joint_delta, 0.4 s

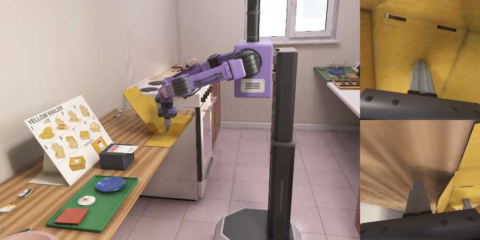R joints 72 44 84 64 -39 -57 -70, 625 -218 876, 19 59 -79, -98 14 -14, 0. L joints 74 14 81 77 -77 -89 0, 505 8 855, 0 0 -100, 100 -3 0, 0. Torso joints 825. Base. Camera 30 1652 1439, 23 -93 -30, -97 -22 -5

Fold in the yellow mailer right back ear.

R475551504588529524482500 L492494497485496507491500 B500500500
